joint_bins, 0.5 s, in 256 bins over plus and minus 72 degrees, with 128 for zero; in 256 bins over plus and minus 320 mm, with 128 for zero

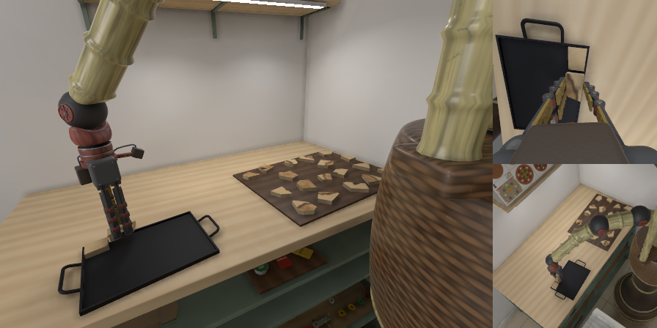R joints -72 59 22 56 -1 44 -57, 260 708 54, 1 0 -100, 77 63 0, 37. Torso joints 410. Base. Camera -232 392 385, 93 -1 -36, -3 -100 -5

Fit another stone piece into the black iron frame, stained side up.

128 130 125 130 128 127 128 60 128 128 128 128
